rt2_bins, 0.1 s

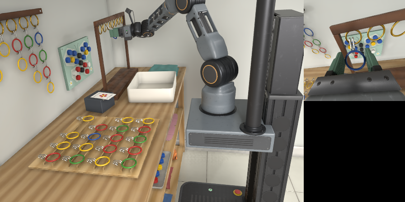R 607 -305 376, 100 4 -7, 4 -100 -1, 54. Base. Camera 95 1028 580, 22 -89 -40, -98 -21 -7

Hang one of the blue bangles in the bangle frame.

0 128 128 128 128 128 128 119 128 128 128
